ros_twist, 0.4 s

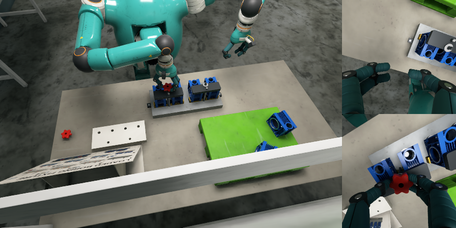R 386 41 162, 0 0 -100, 38 93 0, 34, tips 0 -25 145, 12 25 146, -12 25 146. L 304 381 222, 0 0 -100, 26 -97 0, 33, tips 0 26 129, 12 -25 131, -12 -24 130. Base. Camera 916 -20 822, -50 7 -87, 17 99 -1

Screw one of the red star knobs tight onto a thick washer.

right_twist: {linear: {x: -0.005, y: 0.006, z: 0.000}, angular: {x: 0.00, y: 0.01, z: -2.07}}
right_gripper: {position: 0.019}
right_thumb: {thumb_x: 0.000, thumb_y: 0.000, thumb_z: 0.000}
right_index: {index_x: 0.000, index_y: 0.000, index_z: 0.000}
right_middle: {middle_x: 0.000, middle_y: 0.000, middle_z: 0.000}
left_twist: {linear: {x: 0.000, y: 0.000, z: 0.000}, angular: {x: 0.00, y: 0.00, z: 0.00}}
left_gripper: {position: 0.033}
left_thumb: {thumb_x: 0.000, thumb_y: 0.000, thumb_z: 0.000}
left_index: {index_x: 0.000, index_y: 0.000, index_z: 0.000}
left_middle: {middle_x: 0.000, middle_y: 0.000, middle_z: 0.000}
cmd_vel: {linear: {x: 0.000, y: 0.000}, angular: {z: 0.000}}
